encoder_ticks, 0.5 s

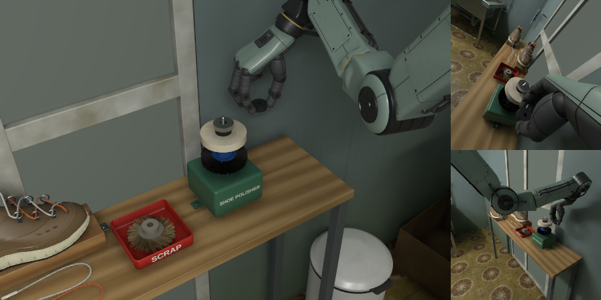R joints 21 30 76 38 -104 -82, 639 -83 214, 0 -1 -100, 32 95 -1, 27, tips 20 32 149, 31 77 150, 8 79 150, -13 50 68. Torso joints 787. Camera -111 525 827, 65 -45 -61, -58 -82 -2
2284,2389,2911,2479,868,1109,27,20,32,149,31,77,150,8,79,150,-13,50,68,787

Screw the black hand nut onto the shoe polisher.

2178,2416,2939,2501,787,1107,12,21,50,144,30,69,148,7,70,147,-13,52,67,787
